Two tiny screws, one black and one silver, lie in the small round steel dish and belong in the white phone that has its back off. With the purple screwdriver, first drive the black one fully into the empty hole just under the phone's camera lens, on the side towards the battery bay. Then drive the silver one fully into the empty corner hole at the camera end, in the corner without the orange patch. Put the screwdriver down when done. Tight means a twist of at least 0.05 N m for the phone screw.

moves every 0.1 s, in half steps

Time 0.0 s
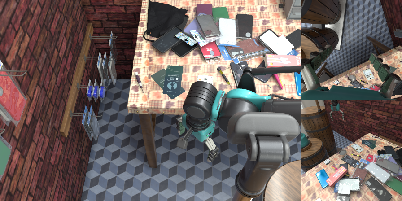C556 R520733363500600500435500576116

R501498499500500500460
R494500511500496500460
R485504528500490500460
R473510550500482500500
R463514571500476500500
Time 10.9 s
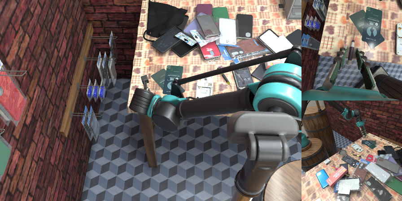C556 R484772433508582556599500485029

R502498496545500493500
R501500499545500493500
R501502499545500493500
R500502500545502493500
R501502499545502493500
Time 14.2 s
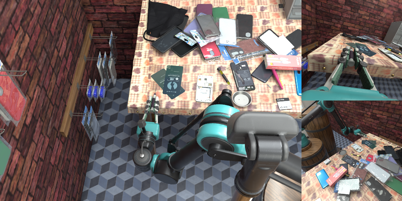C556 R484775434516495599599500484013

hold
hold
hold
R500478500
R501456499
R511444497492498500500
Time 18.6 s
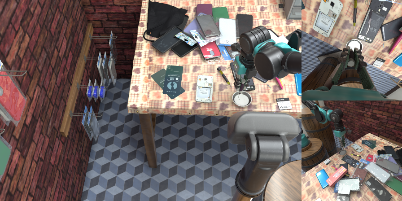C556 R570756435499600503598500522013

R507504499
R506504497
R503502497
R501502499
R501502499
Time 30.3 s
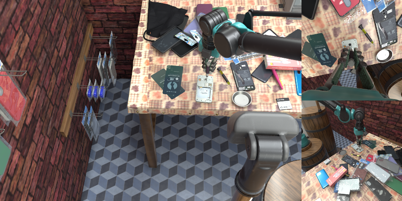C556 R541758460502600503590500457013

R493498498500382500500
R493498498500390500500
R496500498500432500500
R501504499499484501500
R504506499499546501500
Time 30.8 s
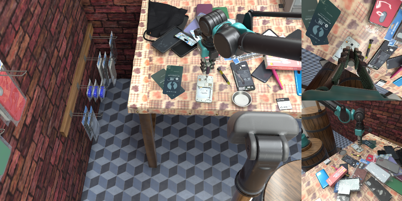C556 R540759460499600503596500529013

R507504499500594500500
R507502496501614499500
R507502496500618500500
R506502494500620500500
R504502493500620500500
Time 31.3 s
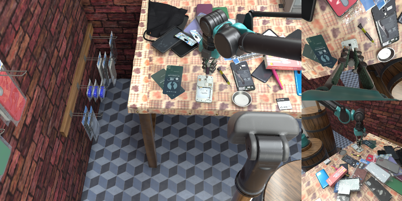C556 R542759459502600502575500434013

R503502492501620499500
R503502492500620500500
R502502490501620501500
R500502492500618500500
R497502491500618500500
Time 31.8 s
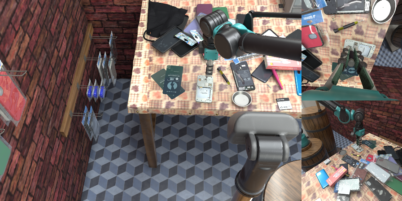C556 R542759457502600499473500404013

R497502491500620500500
R496502493500620500500
R494502494500620500500
R493502496500620500500
R494502497500620500500
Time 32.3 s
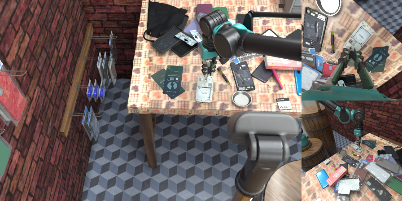C556 R541759456501600497404500471013

R494502500500618500500
R494502500500618500500
R494502503500620500500
R496502504500620500500
R498502504500620500500
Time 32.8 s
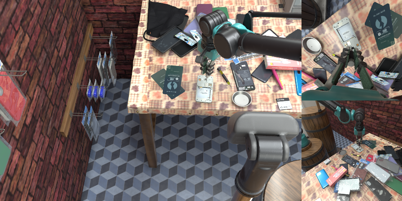C556 R539759457498600498441500581013

R498502504500620500500
R500502506500620500500
R501502504500618500500
R504502504500618500500
R504502504500612500500
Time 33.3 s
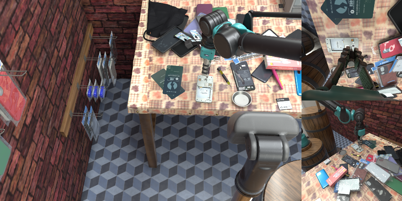C556 R539759459497600501547500588013

R503502500500570500500
R501502499500526500500
hold
hold
R500496497
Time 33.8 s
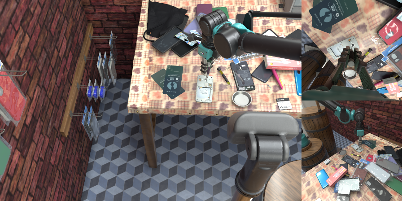C556 R539759459498600502572500569013

R500490497500492500500
R499490496500450500500
R499494493500406500500
R497496491500386500500
R499496490500384500500
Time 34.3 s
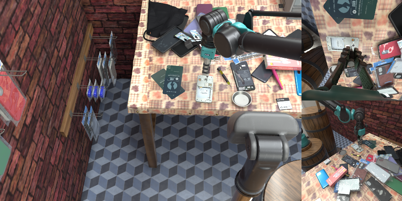C556 R539758459498600500532500595013

R500496492500384500500
R503498492500382500500
R503498492500382500500
R504496493500382500500
R506496494500382500500
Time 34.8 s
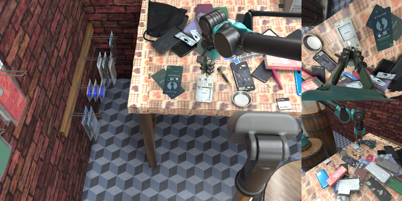C556 R539758457498600498428500570013

R507498496500382500500
R509498497500382500500
R509496497500382500500
R508496500501384501500
R507496502501384501500
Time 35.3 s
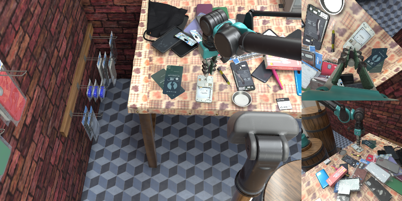C556 R541758456501600497406500466013

R506498503501382499500
R504498504501382499500
R503496506500382500500
R503496506500382500500
R500498506500382500500
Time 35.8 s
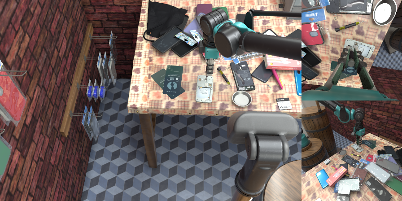C556 R543758458502600500501500400013

R498498504500382500500
R496496504501382501500
R496496504501382501500
R496498501500382500500
R494498500500384500500
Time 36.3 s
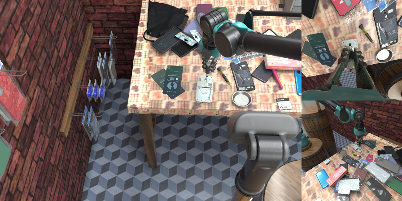C556 R542758460501600502585500448013

R492496500501384501500
R493496498501390501500
R497502497500432500500
R500506497500484500500
R503504500500546500500
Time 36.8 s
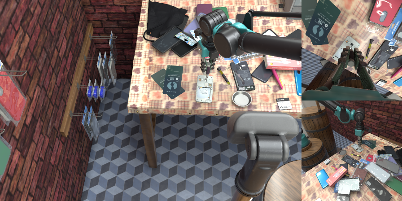C556 R540759460499600502596500528013

R507502499500594500500
R509502497500614500500
R507502496500618500500
R506502494500620500500
R506502492500620500500
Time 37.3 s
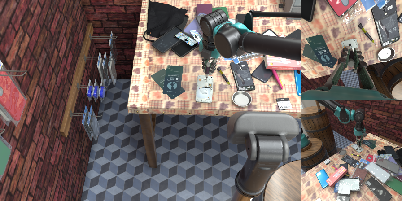C556 R542759459501600502582500443013

R506502492500620500500
R503502492500620500500
R500502492500618500500
R500502492500618500500
R497502491500620500500
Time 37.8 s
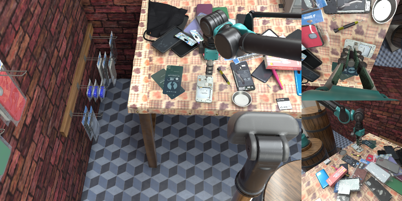C556 R542759457502600500474500404013

R497502491500620500500
R496502493500620500500
R494502494500620500500
R493502496500620500500
R493502498500618500500
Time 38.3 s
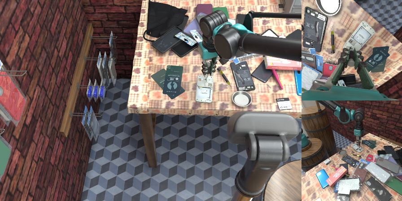C556 R541759456501600498404500471013

R494502500500618500500
R493502501500620500500
R494502503500620500500
R496502504501620501500
R498502504501620501500
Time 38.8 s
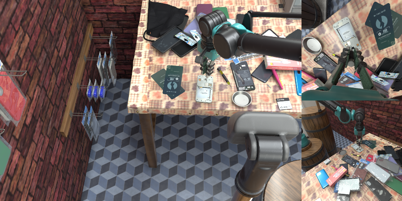C556 R539759457498600498441500581013

R498502504500620500500
R500502506500618500500
R500502506500618500500
R503502506500620500500
R504502504500612500500
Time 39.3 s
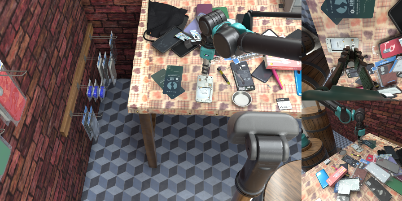C556 R539759459498600500547500588013

R504502502501570501500
hold
R501502499501506499500
hold
R501502499500500500500
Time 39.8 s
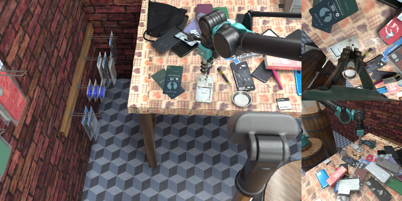C556 R539759459499600501572500569013

hold
hold
R500496497
R500490497500492500500
R499490496500450500500
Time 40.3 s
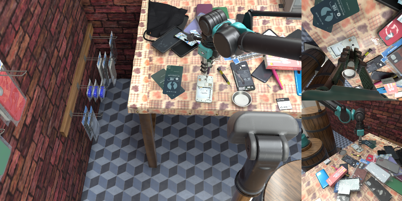C556 R539758459498600501566500575013

R497494494501406499500
R497496491501388499500
R499496490500384500500
R502496490500382500500
R503498492500382500500
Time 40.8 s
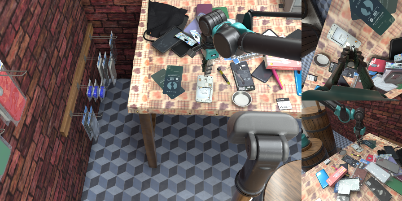C556 R539758458498600500476500597013

R503498492500382500500
R504496493500382500500
R507496493500384500500
R509498495501384499500
R509498497501382499500
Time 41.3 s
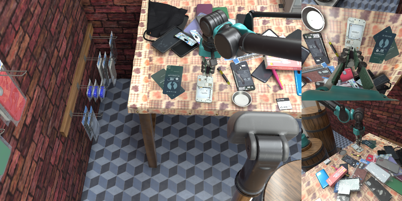C556 R541758456500600499401500510013

R507496499500382500500
R507496502500382500500
R507498502501382499500
R506498503501382499500
R504496504500382500500
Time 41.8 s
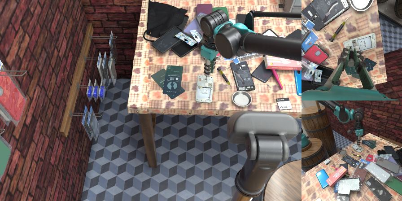C556 R542758457501600499448500415013

R503496506500382500500
R503498506500382500500
R500498506500384500500
R498496504500384500500
R497496506501382501500
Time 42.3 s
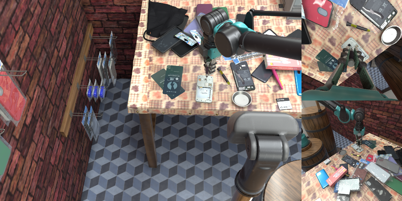C556 R542758459501600500544500410013

R496496504501382501500
R494498503501382499500
R494498500501382499500
R493496498500382500500
R493496498500390500500
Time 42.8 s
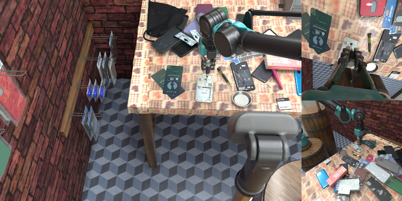C556 R540758460500600502599500511013

R496502498500432500500
R500506497500486500500
R504504499500546500500
R507502499500594500500
R509502497500614500500
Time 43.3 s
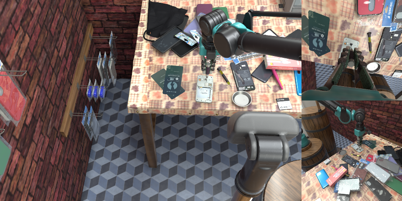C556 R541759460500600501599500484013

R507502496500618500500
R507502493500620500500
R506502492500620500500
R506502492500620500500
R503502492500620500500
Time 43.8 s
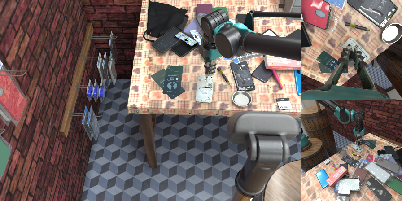C556 R542759459501600500528500404013

R502502490500618500500
R499502490500618500500
R497502491500620500500
R496502493500620500500
R494502494500620500500
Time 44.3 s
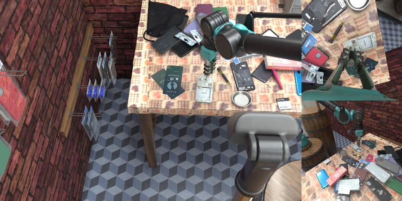C556 R542759457501600499426500433013

R494502494500620500500
R493502496500620500500
R493502498500620500500
R494502500500618500500
R494502500500618500500
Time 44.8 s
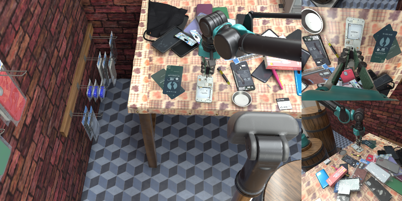C556 R540759456499600499404500526013

R494502503500620500500
R496502504500620500500
R496502504500620500500
R498502504500620500500
R500502506500620500500
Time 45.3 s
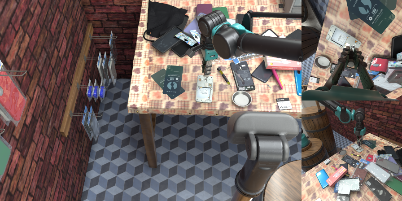C556 R539759458498600500493500600013

R503502506500618500500
R503502506500618500500
R504502504500612500500
R504502502500570500500
R501502499501526501500
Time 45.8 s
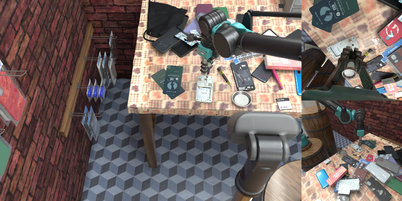C556 R539759459499600501571500570013

hold
hold
R500502497500500500500
R500500497
R500494497
R500490497499482499500
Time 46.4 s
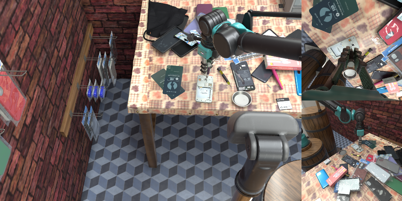C556 R539758459499600501571500571013

R499490496499436499500
R496494493500398500500
R499496490500386500500
R499498490500384500500
R502498490500382500500
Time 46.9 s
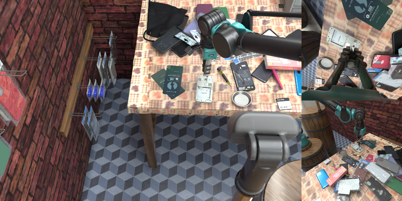C556 R539758458499600500481500598013

R503496492500382500500
R504496493500382500500
R504498493500382500500
R507498493500382500500
R507496496500382500500
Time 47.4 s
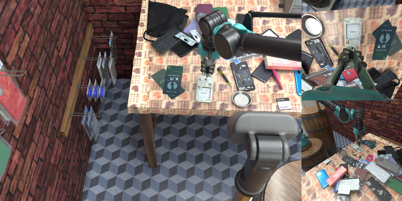C556 R540758456500600499407500536013

R509496497500382500500
R508498500500382500500
R507498502500384500500
R507496502500384500500
R506496503501382501500
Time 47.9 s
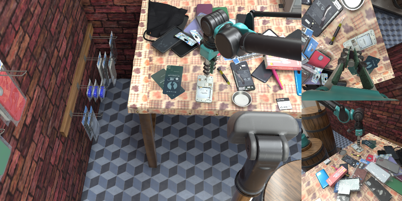C556 R542758457501600499435500424013

R504498504501382501500
R503498506501382499500
R501496507501382499500
R500496506500382500500
R498496504500382500500
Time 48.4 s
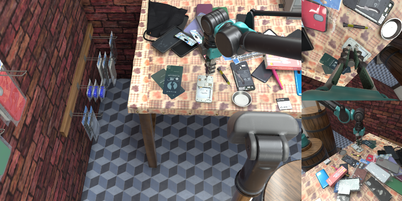C556 R542758459501600500540500408013

R496498504500382500500
R494498503500382500500
R494496503501382501500
R494496500501384501500
R493498498500384500500
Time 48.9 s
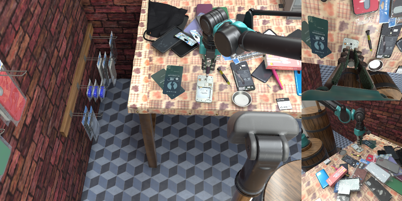C556 R541758460500600501600500496013

R493500498500400500500
R497502497500446500500
R501504499500504500500
R504504499500562500500
R507502499500602500500
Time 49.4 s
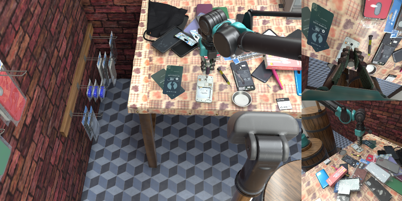C556 R541759460500600501600500499013

R509502497500616500500
R509502495500618500500
R507502493500620500500
R506502492500620500500
R503502492500620500500
